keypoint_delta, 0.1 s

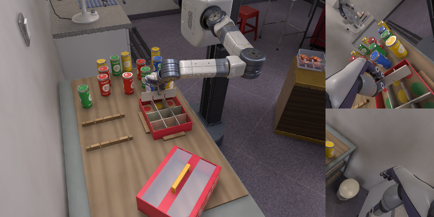R -287 515 1536, 0 100 0, -94 0 -34, 96, tips 15 -12 123, 21 106 124, 4 106 125, -13 107 122, -28 104 102. L -18 702 917, -10 99 4, 37 8 -93, 0, tips 15 -40 124, 25 -51 125, 6 -53 125, -10 -43 56, -22 -42 51. Camera 1649, 0 66 75, 100 0 0

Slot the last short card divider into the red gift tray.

R500500500 L504500502499500500500500501t502482493i496510495m499508496r500501500l500500500
